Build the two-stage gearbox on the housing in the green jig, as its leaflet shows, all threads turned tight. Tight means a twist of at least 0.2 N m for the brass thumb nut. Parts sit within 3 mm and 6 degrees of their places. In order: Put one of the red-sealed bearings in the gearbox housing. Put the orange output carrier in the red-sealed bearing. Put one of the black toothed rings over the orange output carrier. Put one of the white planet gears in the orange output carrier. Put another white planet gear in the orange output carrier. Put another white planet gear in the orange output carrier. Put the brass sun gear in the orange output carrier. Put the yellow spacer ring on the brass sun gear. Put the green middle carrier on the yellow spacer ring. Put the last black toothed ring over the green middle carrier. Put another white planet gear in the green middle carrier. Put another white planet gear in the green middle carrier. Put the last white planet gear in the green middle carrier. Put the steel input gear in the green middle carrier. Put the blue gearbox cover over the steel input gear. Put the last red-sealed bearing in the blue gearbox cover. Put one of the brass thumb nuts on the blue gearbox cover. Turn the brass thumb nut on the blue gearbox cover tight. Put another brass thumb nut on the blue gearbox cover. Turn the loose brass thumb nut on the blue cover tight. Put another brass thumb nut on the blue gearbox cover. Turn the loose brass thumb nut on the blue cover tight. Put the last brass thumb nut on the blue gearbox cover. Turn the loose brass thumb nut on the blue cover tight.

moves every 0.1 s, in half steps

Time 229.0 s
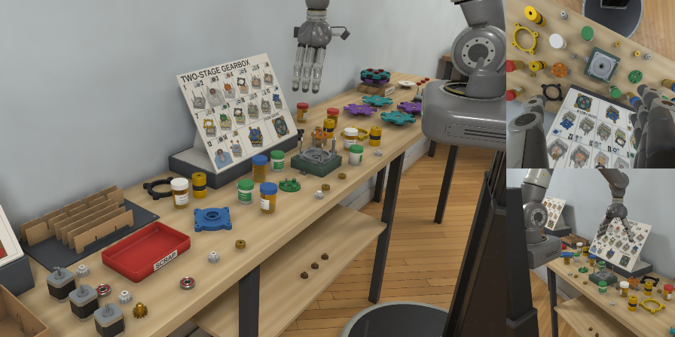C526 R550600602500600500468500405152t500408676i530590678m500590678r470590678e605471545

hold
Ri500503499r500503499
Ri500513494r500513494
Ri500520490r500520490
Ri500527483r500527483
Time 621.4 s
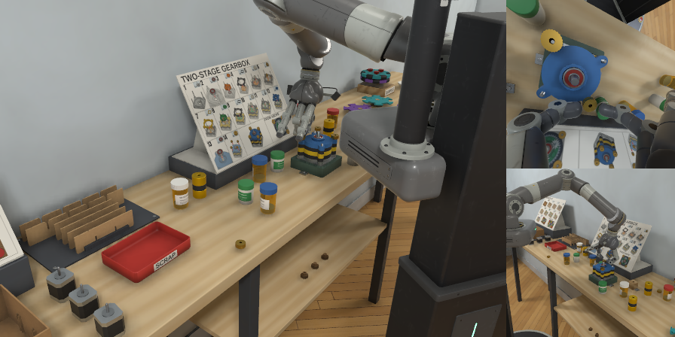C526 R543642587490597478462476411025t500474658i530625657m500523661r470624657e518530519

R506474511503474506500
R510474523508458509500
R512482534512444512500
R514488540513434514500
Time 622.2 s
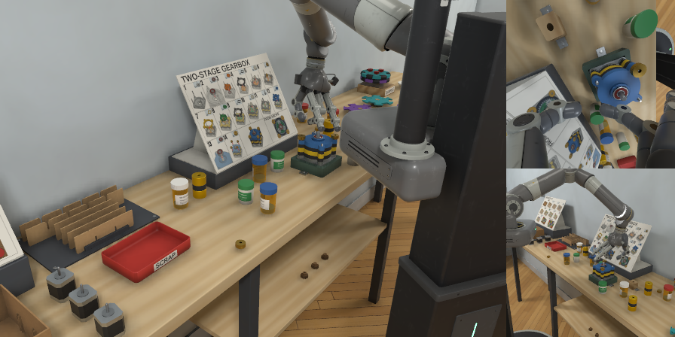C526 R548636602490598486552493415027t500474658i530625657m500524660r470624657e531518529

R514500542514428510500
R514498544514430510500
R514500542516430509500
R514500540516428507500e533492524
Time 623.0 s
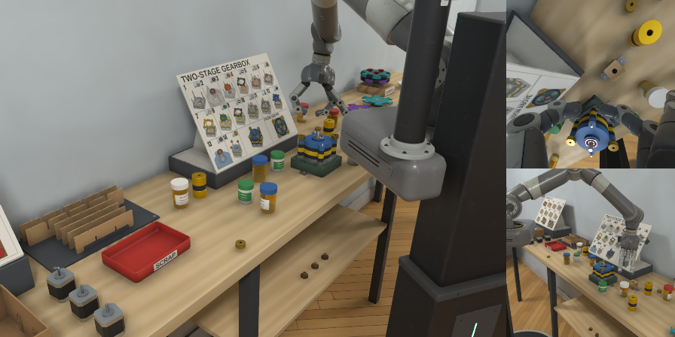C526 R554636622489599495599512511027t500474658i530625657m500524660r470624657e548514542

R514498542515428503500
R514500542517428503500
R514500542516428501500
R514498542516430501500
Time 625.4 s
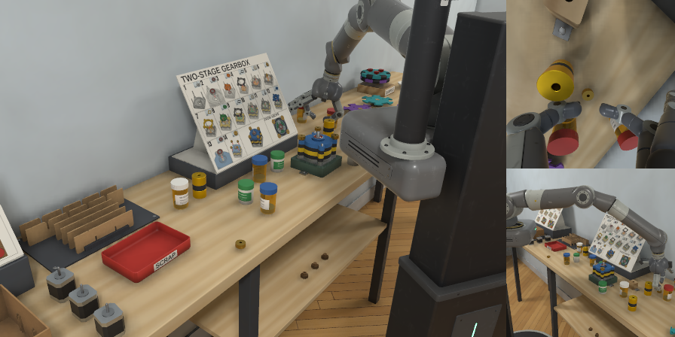C526 R569658668486597519406481529027t500474658i530625657m500524660r470625657e586545567

hold
hold
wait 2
R498512500
R498526500
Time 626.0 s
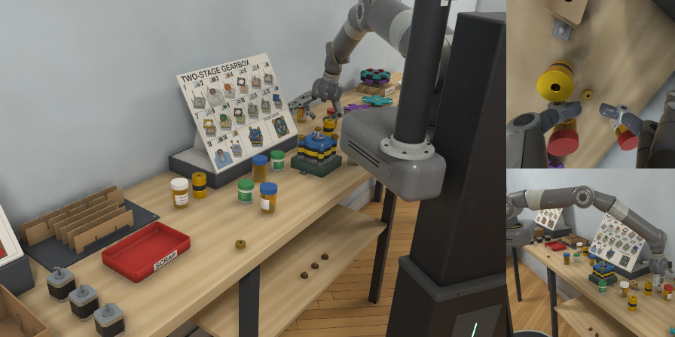C526 R569659668486597519406481529027t500474658i530625657m500524660r470625657e586546567

R498534500
R500530500
R500524500
R500518500
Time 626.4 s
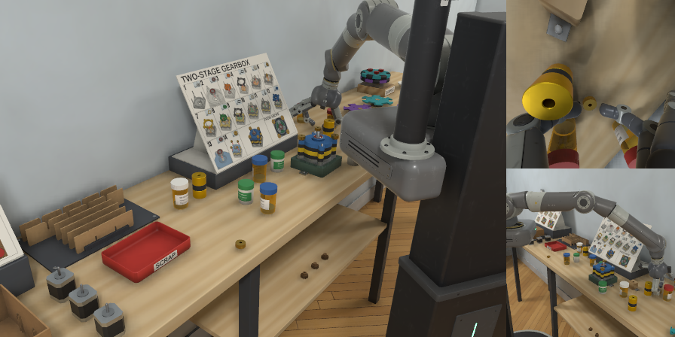C526 R568665668486597518406481529027t500474658i530625657m500524660r470625657e586552568

hold
R500502500
hold
hold
Rt500505500m500495500
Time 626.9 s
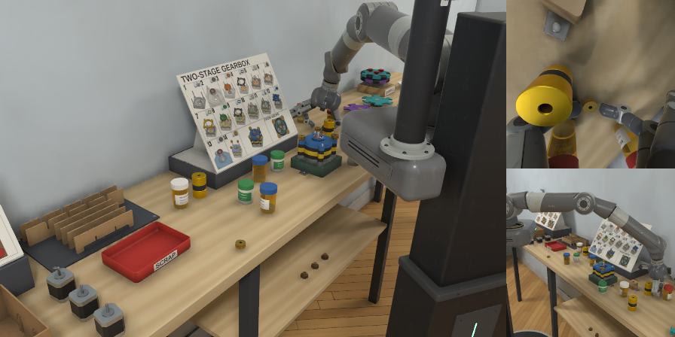C526 R568667668486597519406481529027t500474658i530625657m500524660r470625657e586552568

hold
Rt500505500
Rt500503500m500495500
Rt500503500
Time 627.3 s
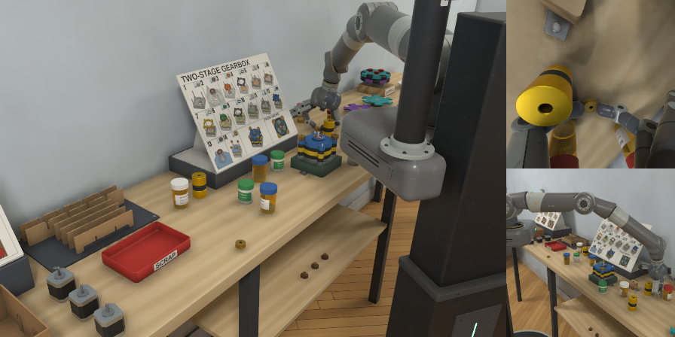C526 R568666668486597519406481529017t500478658i530625657m500519660r470625657e586552568

Rt500499499m500499499
Rt500501498i500497503m500497497r500497503
Rt500502497i500493506m500494496r500493506
R500498500t500503498i500493506m500493497r500493506
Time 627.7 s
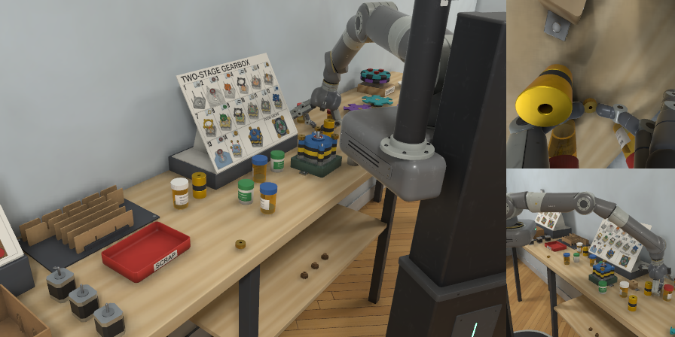C526 R568667668486597519406481529017t500478657i530622659m500519659r470622659e586552568

R500494500t500504498i500492506r500492506
R500490500i500492506m500493497r500492506
R500488500t500505498i500492506r500492506
R500490500i500492505r500492505
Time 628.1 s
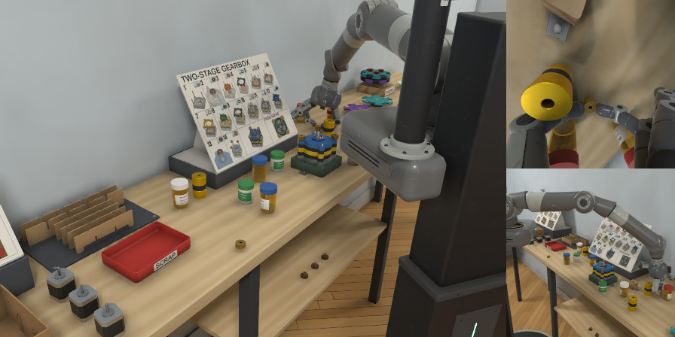C526 R568665668486597519406481529017t500478657i530611668m500518660r470611668e586551568

Ri500492505m500492497r500492505
Ri500493504r500492505
Ri500493504r500492505
hold
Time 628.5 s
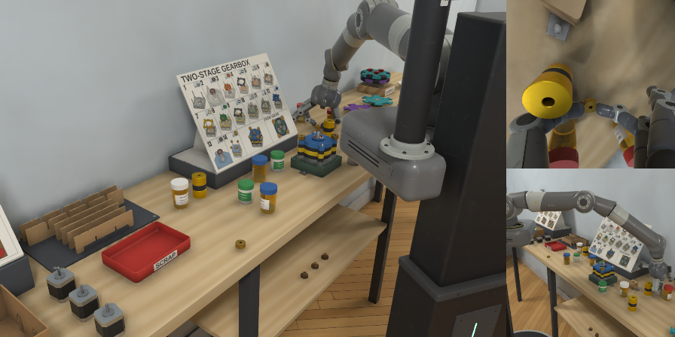C526 R568664668486597519406481529017t500478657i530602673m500518660r470601674e586551568

R500486500i500495502m500492496
R500462500
R500436498i500496501
R499416496i500496502
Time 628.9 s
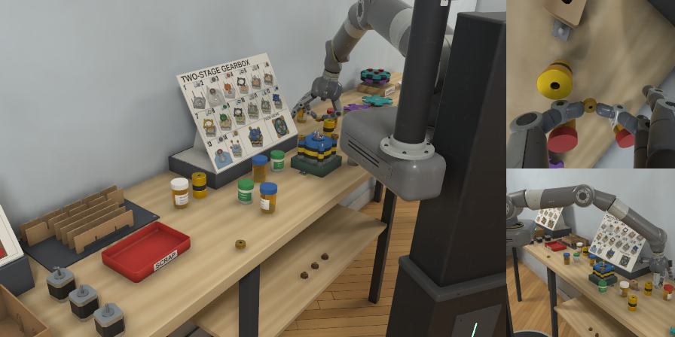C526 R568654668486597519406481529017t500478657i530596675m500518660r470599675e586544567

R498406490500504498500
R498404480498512498500e481416475
R495414460496524501500e473406464
R490432435496538499500
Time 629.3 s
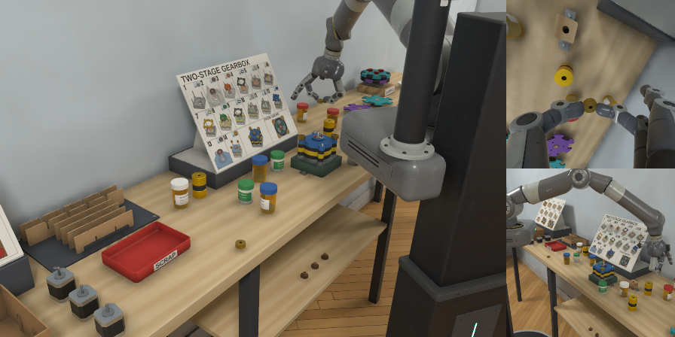C526 R568635661489597520411481542017t500478657i530594677m500518660r470599675e583524561

R488456415496548499500
R486482403498552498500
R487498399498552498500
R487502399498548500500
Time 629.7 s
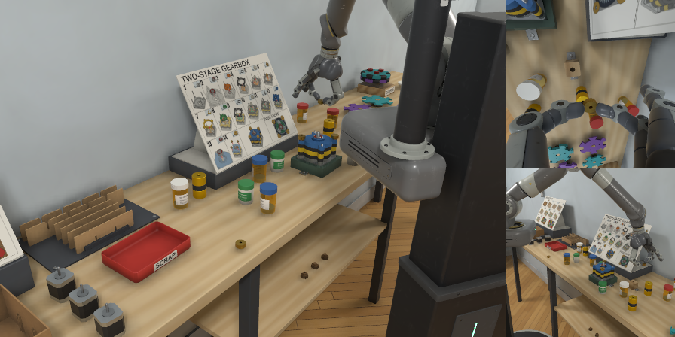C526 R565631640497597522434481573017t500478657i530594677m500518660r470599675e572505548

R487500399498542500500
R487500399500536498500
R485502399500532498500
R485502399500530500500
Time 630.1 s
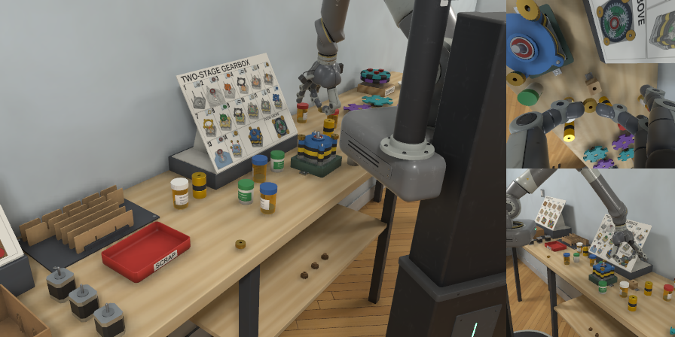C526 R563631618503597523456480588017t500478657i530594677m500518660r470599675e563494535

R487500399500526500500
R489500398500520498500
R487502399500514498500
R485502399500510498500
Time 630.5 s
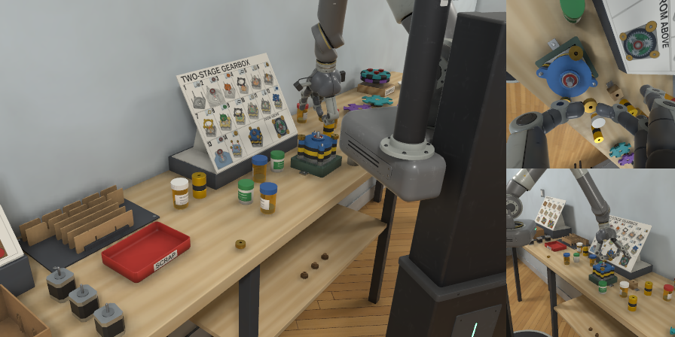C526 R560631598506597524468479593017t500478657i530594677m500518660r470599675e557486521

R488502403t500504499m500491495
R489504410498502500500
R492510426
R494516448
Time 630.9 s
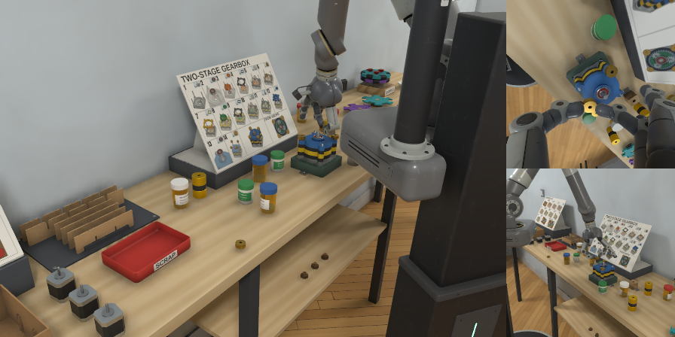C526 R558633577506597524471479593017t500477658i530594677m500518660r470599675e556481510

R496514470
R498508488
R500502498
hold
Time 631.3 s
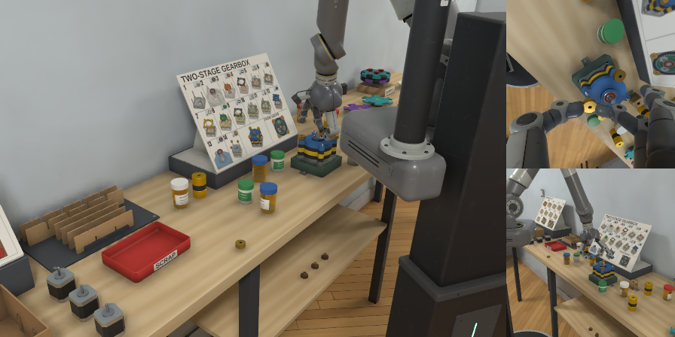C526 R558634574506597523471480593017t500477658i530594677m500518660r470599675e555481510

hold
hold
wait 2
R500502500498500498500
R500506502494500499500
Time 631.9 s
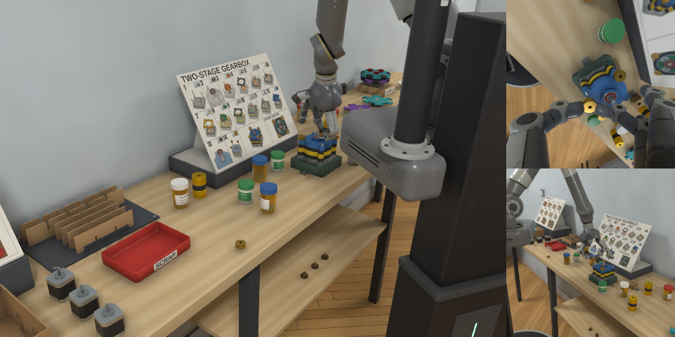C526 R558634574507597522471480594017t500477658i530594677m500518660r470599675e555481510

R500510502494500499500
R500512502
R500512500
R500510500
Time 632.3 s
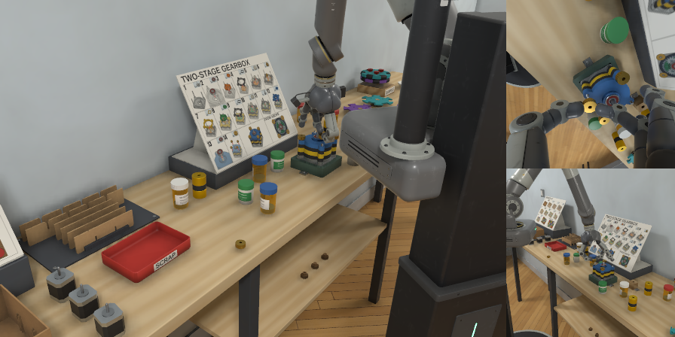C526 R558637574507598520471483594017t500477658i530594677m500518660r470599675e554483513

R500510500
R500510500
R500510500
R500510500
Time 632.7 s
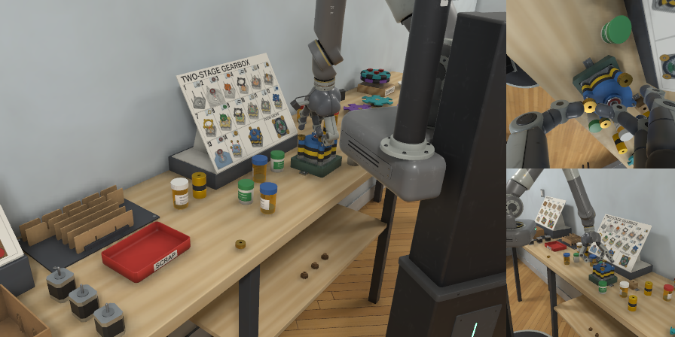C526 R558639574507598520471483594017t500477658i530594677m500518660r470599675e553484515

R500512500
R500512500
R500510500
R500506500
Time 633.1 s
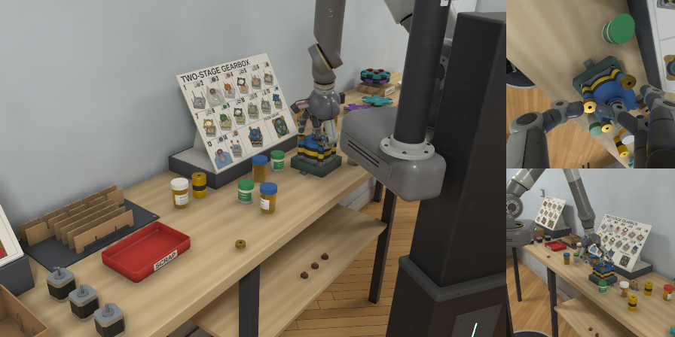C526 R558642574507598520471483594017t500477658i530594677m500518660r470599675e553486517

R500500500
hold
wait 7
R500500500500512500500t500506497
R500500500500526500500m500491495
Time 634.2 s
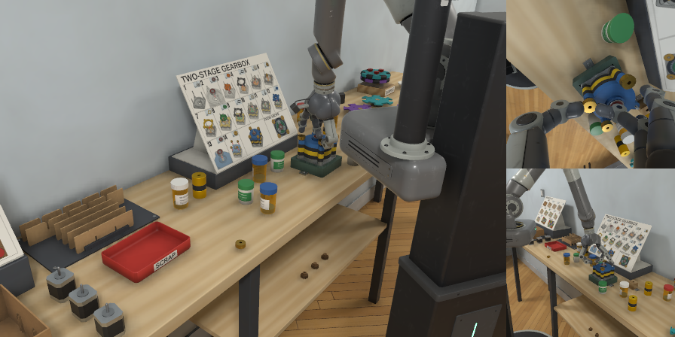C526 R558642574508598519474483595017t500477658i530594677m500518660r470599675e552486516

R500500500500546500500
R500500502500566500500
R500502502500582500500
R500502502500592500500
